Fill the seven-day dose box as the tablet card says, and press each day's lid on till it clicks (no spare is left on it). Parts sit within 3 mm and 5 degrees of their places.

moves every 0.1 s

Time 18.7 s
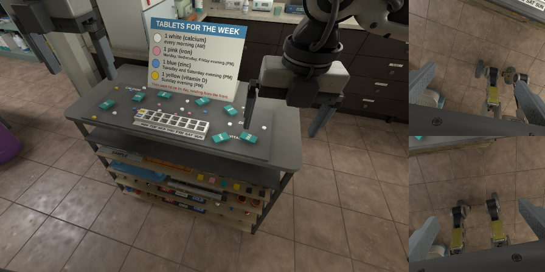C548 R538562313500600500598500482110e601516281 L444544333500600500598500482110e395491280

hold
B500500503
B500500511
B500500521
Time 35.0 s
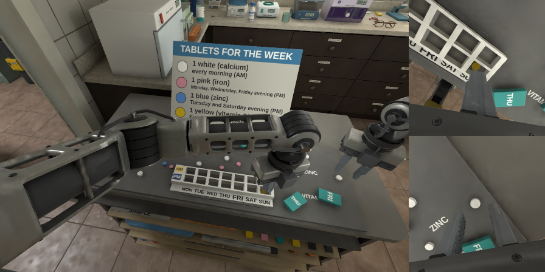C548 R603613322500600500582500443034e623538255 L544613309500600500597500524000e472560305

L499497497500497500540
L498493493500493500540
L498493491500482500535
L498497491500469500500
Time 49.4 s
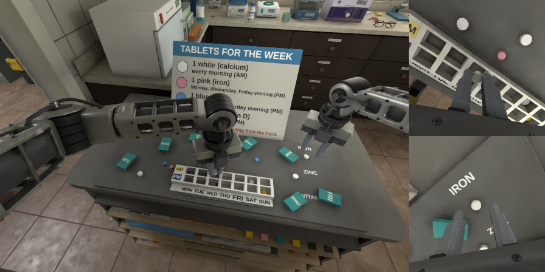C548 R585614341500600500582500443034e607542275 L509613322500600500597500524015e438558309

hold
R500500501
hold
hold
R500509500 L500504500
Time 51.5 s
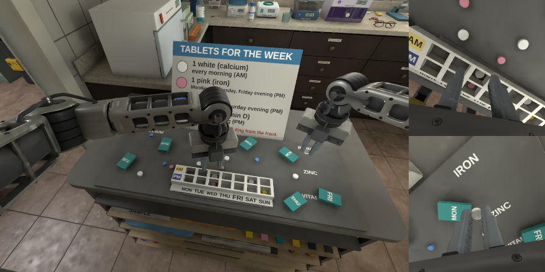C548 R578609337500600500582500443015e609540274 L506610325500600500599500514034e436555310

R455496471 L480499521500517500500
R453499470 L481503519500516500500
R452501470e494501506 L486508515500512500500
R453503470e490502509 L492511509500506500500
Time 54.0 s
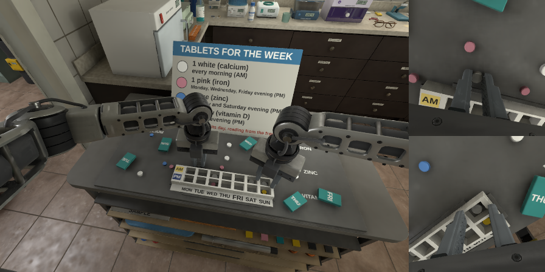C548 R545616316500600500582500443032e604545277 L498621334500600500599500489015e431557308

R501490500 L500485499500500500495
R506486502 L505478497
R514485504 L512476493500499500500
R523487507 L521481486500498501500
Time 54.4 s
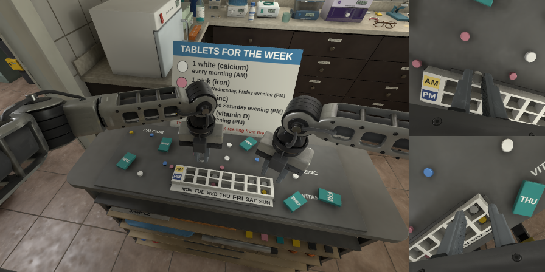C548 R549610317500600500582500443032e606542276 L501611332500600500600500490014e432554310

R530488510 L530488480500498501500
R533491511 L535497477500498500500
R534493512 L535505477
R529494510 L527512481500499500500
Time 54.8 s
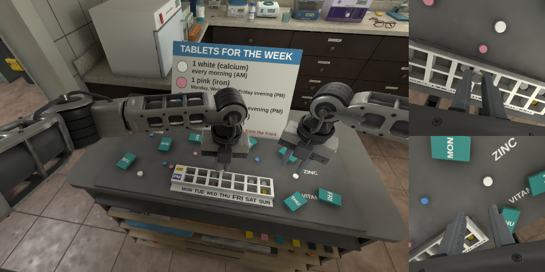C548 R563606322500600500582500443032e612539271 L516611322500600500600500493014e443555311

R522496507 L515517489500499500500
R513498504 L506515496
R506499502
hold
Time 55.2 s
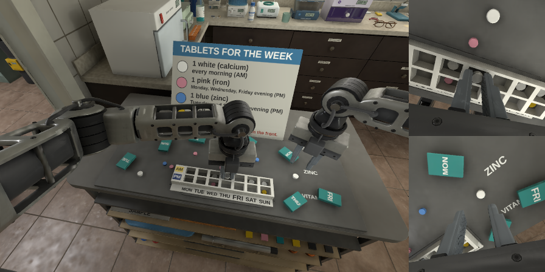C548 R568605324500600500582500443032e614538269 L518616320500600500600500493014e447558310

hold
hold
L500500500500500500519
hold
hold
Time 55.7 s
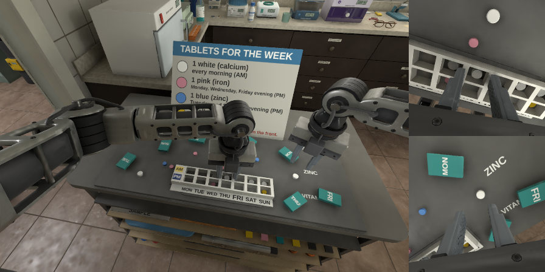C548 R568605324500600500582500443032e614538269 L518616320500600500600500494033e447558310

hold
L500496501500499500500
L500488503
L501484511500495500500
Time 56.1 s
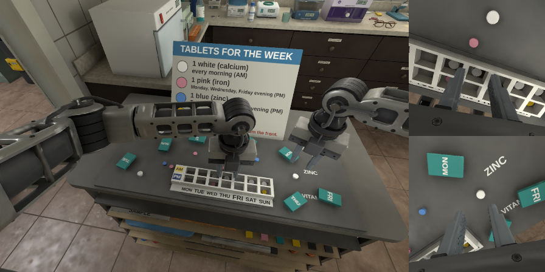C548 R568605324500600500582500443032e614538269 L518613321500600500600500494033e447557311

L502487522500490500500
L503493532500486500500
L504500538500483500500
L504506533500484500500
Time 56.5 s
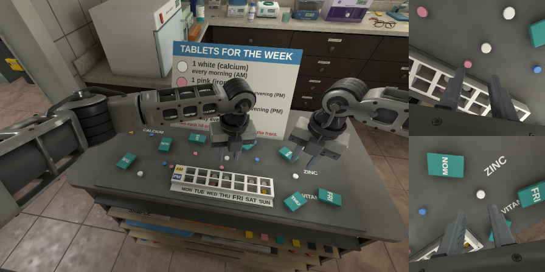C548 R568605324500600500582500443032e614538269 L520610334500600500599500514033e451553312

L502511521500490500500
L501511510
L500506503501499499500
hold
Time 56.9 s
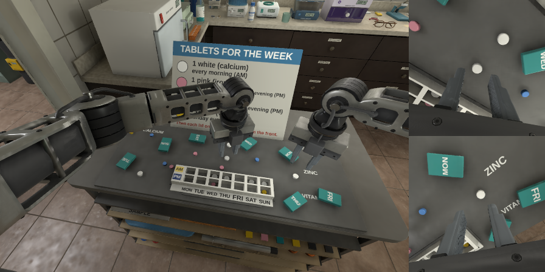C548 R568605324500600500582500443032e614538269 L520614339500600500597500524033e454554311

hold
hold
L500510500
L500518501
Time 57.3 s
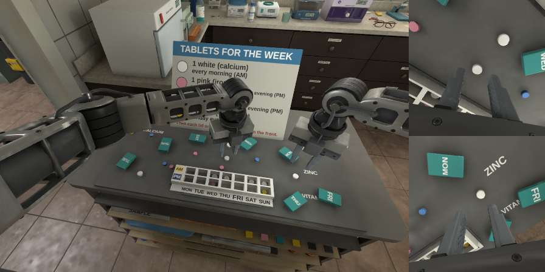C548 R568605324500600500582500443032e614538269 L520615340500600500597500524033e454555311

L501517500
L500511500
hold
hold
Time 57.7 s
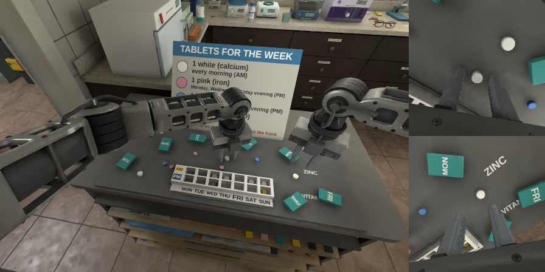C548 R568605324500600500582500443032e614538269 L520621340500600500597500524033e455557310

L500500500
hold
L500500500500500500478
hold
hold
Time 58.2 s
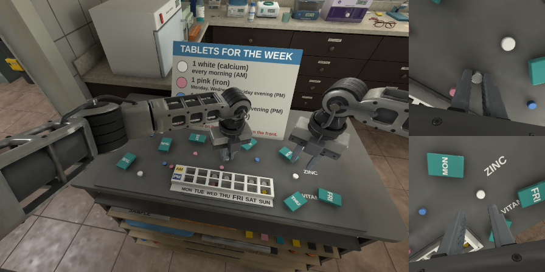C548 R568605324500600500582500443032e614538269 L520621340500600500597500524015e455557310

hold
L500498500
L500489500500500500495
R498500501 L498479499e495495503
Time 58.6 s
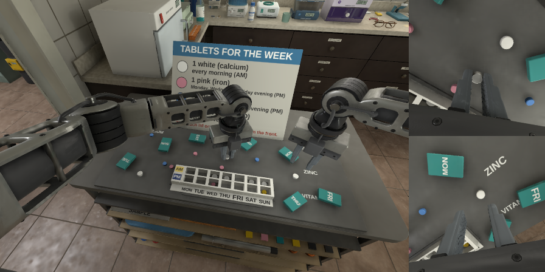C548 R568605324500600500582500443032e614538269 L520617340500600500597500524015e454556310

R491501505 L490475495e486495503
R482503511 L479478489
R471505518 L468485484
R462507523 L460493479
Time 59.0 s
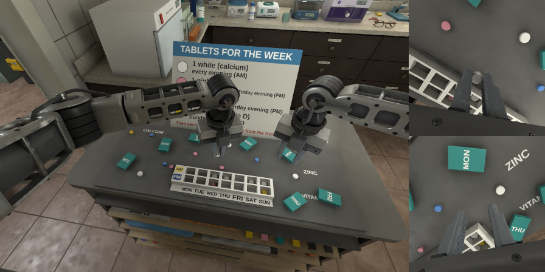C548 R558607330500600500582500443032e608539275 L509609334501600501597499524015e443554311

R460509524 L455499477
R463511522 L456503477499500501500
R475514515 L467509482
R487516508 L480513489
